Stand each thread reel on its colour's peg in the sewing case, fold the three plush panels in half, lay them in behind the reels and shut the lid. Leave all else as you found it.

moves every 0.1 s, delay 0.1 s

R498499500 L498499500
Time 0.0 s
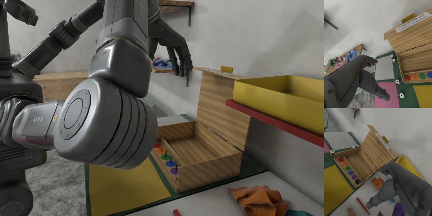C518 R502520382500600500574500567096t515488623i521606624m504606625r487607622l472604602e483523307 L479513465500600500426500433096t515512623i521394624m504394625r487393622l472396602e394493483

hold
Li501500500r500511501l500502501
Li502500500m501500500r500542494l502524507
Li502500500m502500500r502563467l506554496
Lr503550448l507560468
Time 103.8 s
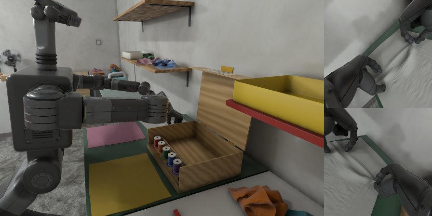C518 R516618513497600506581499558002t518542621i521560625m509557624r490543556l478542551e493556417 L501617552502600494401501486038t515488624i524440626m506430626r490460566l478461560e398560561

Rt503531483 Li500506500
R498502498m496481490 Li500507500
Rt501533482 L498503499i500508499
Rm497480489 Li499508498
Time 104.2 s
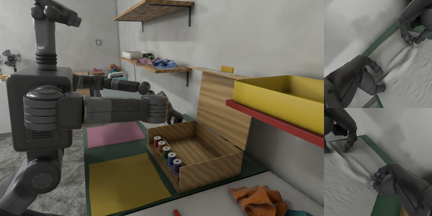C518 R516618513497600506581499558001t519541621i528557625m508557624r490543556l478542551e494556417 L501617553502600494401501486036t515488624i524444626m507430625r490460566l478461560e398560561

R499503498t502534481i491482492m498479489 Lt501484498i497508496m499507498l501500499
Lt502467493i495513494m499514495r500500497l501499498
Ri491481492 L498503499t504454484i494517490m499521491l501500497
Rt503535480m499479488 Lt504464485i495516491m499518492r500500497l501500497
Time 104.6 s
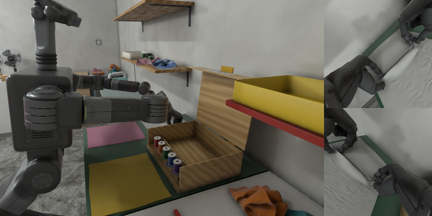C518 R516617513497600507581499558001t518540622i528556625m506557625r490543556l478542551e494555417 L500618553502600493401501486014t516475623i521456623m506436624r490460565l479461559e398560561

R500503497i492480491 L499502499t504466485i495517491m499512496r500500497
Rt504536480m499479488 Lt504466485m500508498r500500497l500500498
L499503499t504464483m500508498r500500497l500500498
Lt504463482m500509497r500500497l500500498
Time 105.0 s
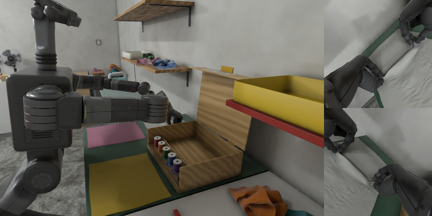C518 R516617513497600507581499559001t517540622i527556625m506556625r490543556l478542551e494555417 L500618552502600493401501486001t516469623i523456623m505451619r490460561l479461555e398560561

R500503498t503537479i492479490m498478487 Lt504462482m499509497l500499498
Lt505462481m500509496r500499498l500499498
R501503498 Lm500509496
Ri494477490 Lt504461480m498510495r499499499l500499499
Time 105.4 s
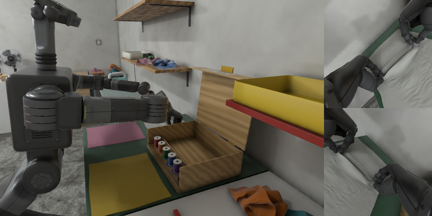C518 R516617513497600507581499559001t517541623i526557626m506556626r490543556l478542551e493555417 L500618552502600493401501486000t516468623i523456624m506453620r490460558l479460553e398560561

Lt504461481r499499499l500499499
L500503500
Ri494477489m498478487 Lm499510495r500499499l500499499
Lt504461480r500499499
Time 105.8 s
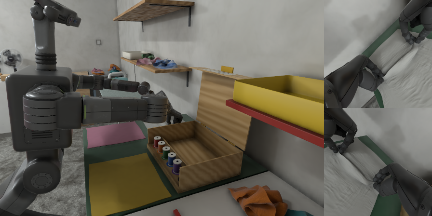C518 R516617513497600507581499559000t517540623i525556626m507555626r490543556l478542551e493555417 L500618553502600493401501486000t516468623i523455624m506453620r490458557l478459551e398560561

R501503497t504538478
hold
Lr500499500
hold
L500503499
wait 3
L499502499
hold
L500503499
hold
hold
R502503497
hold
hold
R501497497 L499497499
